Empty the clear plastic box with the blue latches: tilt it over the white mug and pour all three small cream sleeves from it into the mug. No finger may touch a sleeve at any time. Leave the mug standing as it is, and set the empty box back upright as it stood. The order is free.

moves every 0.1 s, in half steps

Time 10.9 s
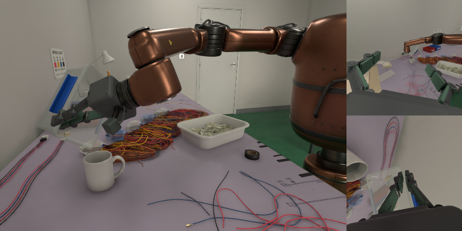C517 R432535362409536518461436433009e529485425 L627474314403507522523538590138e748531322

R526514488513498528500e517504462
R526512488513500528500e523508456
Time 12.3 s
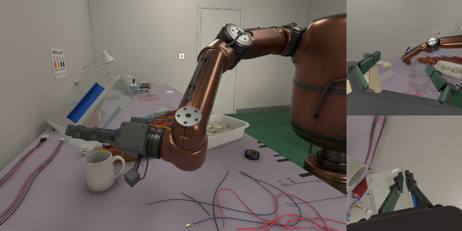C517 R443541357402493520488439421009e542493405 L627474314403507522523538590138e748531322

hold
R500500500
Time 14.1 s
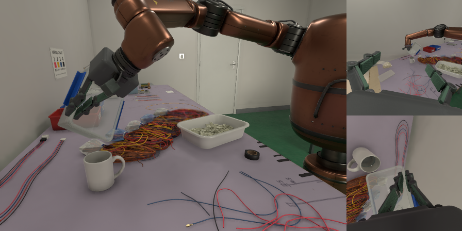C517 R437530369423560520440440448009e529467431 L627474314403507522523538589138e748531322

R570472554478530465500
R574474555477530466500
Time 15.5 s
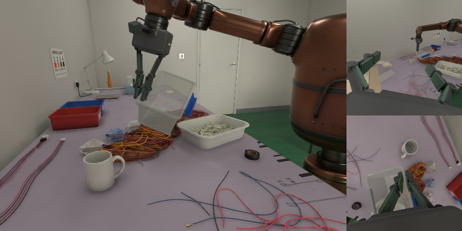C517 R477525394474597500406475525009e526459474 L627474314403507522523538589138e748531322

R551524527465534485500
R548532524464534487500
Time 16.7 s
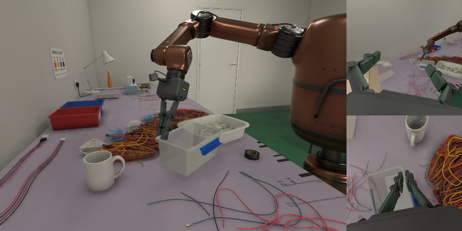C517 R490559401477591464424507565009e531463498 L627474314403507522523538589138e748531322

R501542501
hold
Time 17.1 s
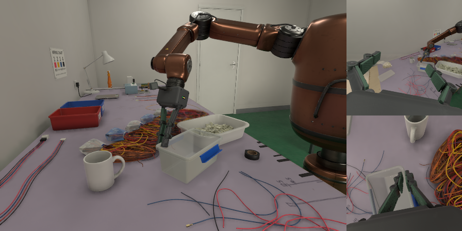C517 R490566401478591464424507565009e530465497 L627473314403507522523538589138e748531322

hold
hold
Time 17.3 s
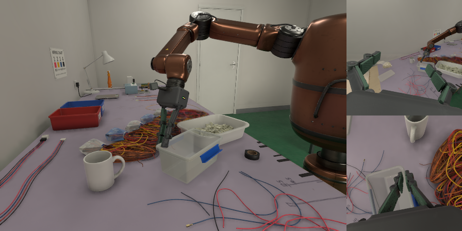C517 R490566401478591464424507565009e530465497 L627474314403507522523538589138e748531322

R500500500499500501540
R501500501499500501540
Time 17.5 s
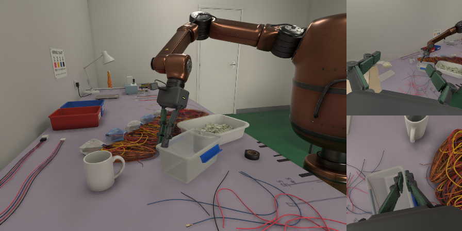C517 R490566401478591464424507565009e530465497 L627474314403507522523538589138e748531322

R501498501499500501540
R501496501500500500540
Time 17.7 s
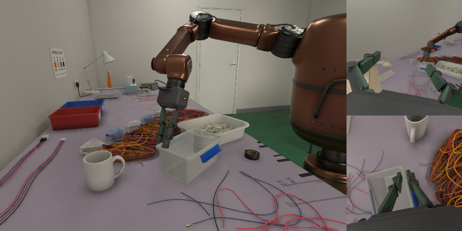C517 R490567401478590464424507565021e530465497 L627474314403507522523538590138e748531322

R500494503500500500535
R500490503
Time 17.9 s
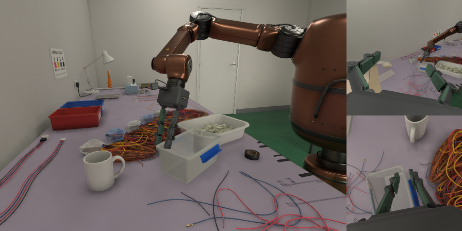C517 R491566401478591464424507565038e531464497 L627474314403507522523538589138e748531322

R505476510
R511456518
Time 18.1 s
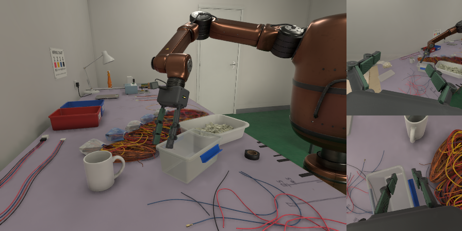C517 R490566401478591464424507565051e531464498 L627474314403507522523538590138e748531322

R516424530
R522398541
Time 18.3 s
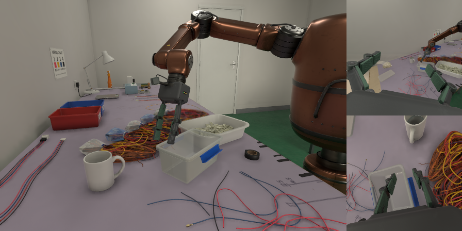C517 R491562403477590464424507565056e533462501 L627474314403507522523538589138e748531322

R526384547
R527384548
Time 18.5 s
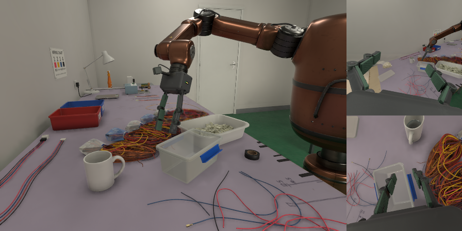C517 R493552407477590464424507565056e537459506 L627474314403507522523538589138e748531322

R524404540
R516428530
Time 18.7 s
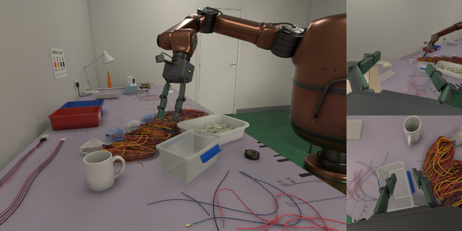C517 R495545410477590464424507565056e541456511 L627473314403507522523538589138e748531322

R510458516
hold
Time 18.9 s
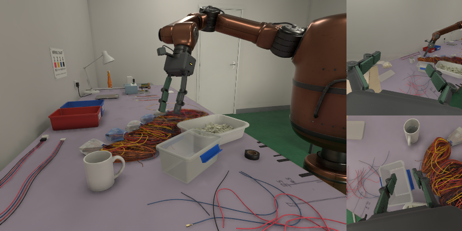C517 R496539412477590464424507565056e543455514 L627474314403507522523538589138e748531322

hold
hold
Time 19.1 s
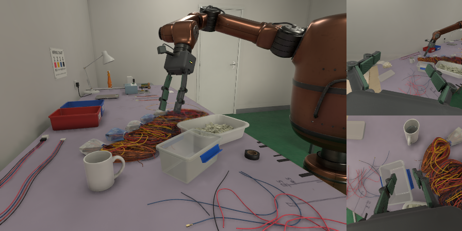C517 R497538412477590464424507565056e543455514 L627474314403507522523538590138e748531322

hold
hold
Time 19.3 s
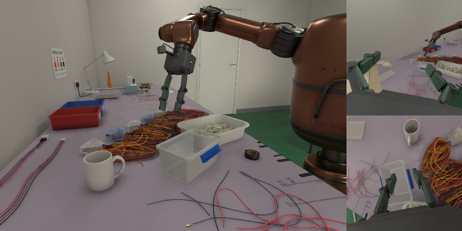C517 R497538412477590464424507565056e543455514 L627474314403507522523538590138e748531322

hold
hold
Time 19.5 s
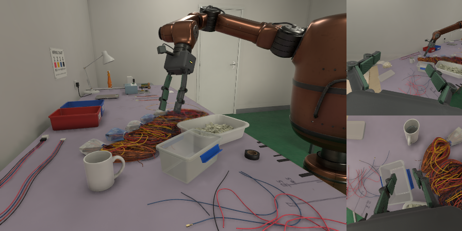C517 R497538412478590464424507565056e543455514 L627474314403507522523538589138e748531322

hold
hold
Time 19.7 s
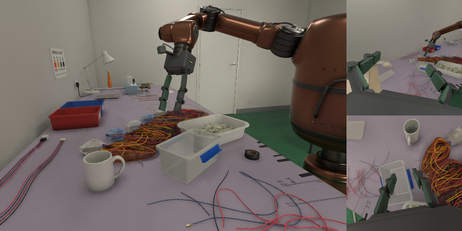C517 R497538412478590464424507565056e543455514 L627474314403507522523538589138e748531322

hold
hold
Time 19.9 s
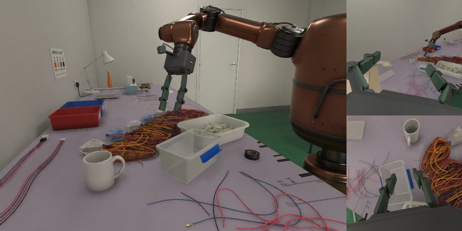C517 R497538412478590464424507565056e543455514 L627474314403507522523538589138e748531322

hold
hold
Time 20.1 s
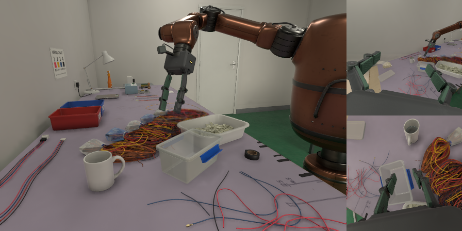C517 R497538412478590464424507565056e543455514 L627474314403507522523538589138e748531322

hold
hold
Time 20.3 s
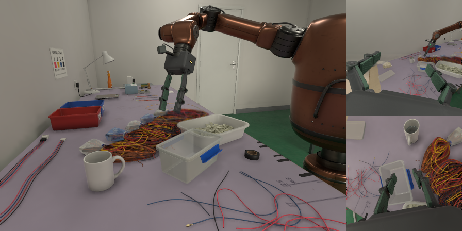C517 R497538412478590464424507565056e543455514 L627474314403507522523538589138e748531322

done
